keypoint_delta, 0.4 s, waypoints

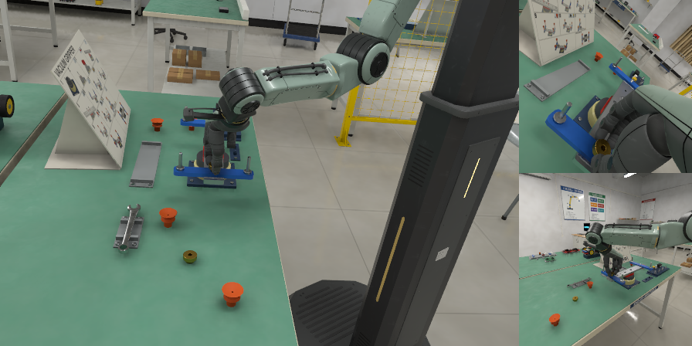R -47 513 956, -1 100 3, -21 -3 98, 19, tips 20 38 148, 31 76 149, 8 75 149, -13 52 67. Base. Camera 1432, 6 48 87, 99 -11 0

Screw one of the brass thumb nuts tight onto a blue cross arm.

R498500500494500515514500487t503519494i498491497m500492497r500500500
